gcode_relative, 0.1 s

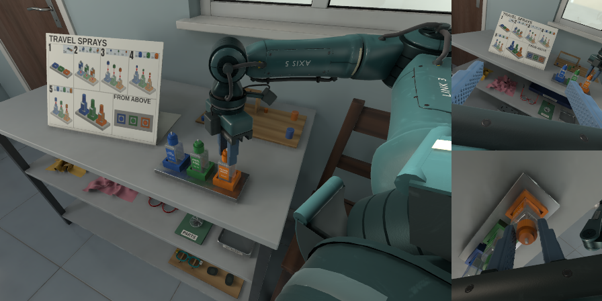R 373 -307 103, 0 0 -100, -98 21 0, 30. L 342 312 284, 71 -70 -7, -70 -71 3, 110. Base. Head -41 40. Camera 93 -56 431, 57 -50 -64, -66 -75 0

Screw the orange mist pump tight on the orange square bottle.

T1 G91 G1 X0.0 Y0.0 Z0.0 A0.0 B0.0 C0.0 S37.5
